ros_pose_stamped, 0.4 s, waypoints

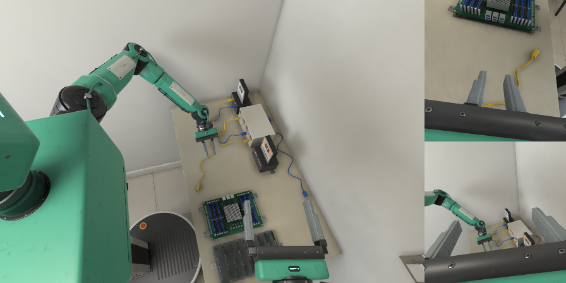R 472 -109 595, 25 96 -7, 97 -25 1, 110. L 444 310 80, 4 -79 -61, -100 -4 -2, 27. Base. Camera 317 -176 1019, 14 50 -85, 96 -26 0
right_pose: {position: {x: 0.4717, y: -0.1093, z: 0.5951}, orientation: {x: -0.579, y: -0.449, z: -0.540, w: 0.414}}
right_gripper: {position: 0.1100}
left_pose: {position: {x: 0.4441, y: 0.3099, z: 0.0801}, orientation: {x: 0.645, y: -0.625, z: 0.322, w: 0.299}}
left_gripper: {position: 0.0268}
base: {forward: 0.0000, left: 0.0000, turn_left: 0.000}

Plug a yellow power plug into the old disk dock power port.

right_pose: {position: {x: 0.4718, y: -0.1096, z: 0.5948}, orientation: {x: -0.578, y: -0.449, z: -0.541, w: 0.415}}
left_pose: {position: {x: 0.3851, y: 0.2474, z: 0.0653}, orientation: {x: 0.484, y: -0.757, z: 0.242, w: 0.367}}
